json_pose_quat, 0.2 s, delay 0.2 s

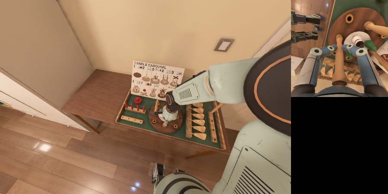R 329 157 137, 1 0 -100, 99 -16 1, 14, tips 0 -15 147, 13 7 147, -13 7 146. Base. Camera 43 228 743, 57 15 -81, 25 -97 0
{"arm": {"position": [0.329, 0.157, 0.137], "rotation": [0.003, 0.761, 0.648, 0.002], "gripper": 0.014, "thumb": [0.000, -0.015, 0.147], "index": [0.013, 0.007, 0.147], "middle": [-0.013, 0.007, 0.146]}, "base": [0.000, 0.000, 0.000]}

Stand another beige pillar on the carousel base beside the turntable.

{"arm": {"position": [0.330, 0.157, 0.128], "rotation": [-0.001, 0.761, 0.648, 0.004], "gripper": 0.000, "thumb": [0.000, -0.008, 0.144], "index": [0.006, 0.002, 0.143], "middle": [-0.006, 0.003, 0.143]}}
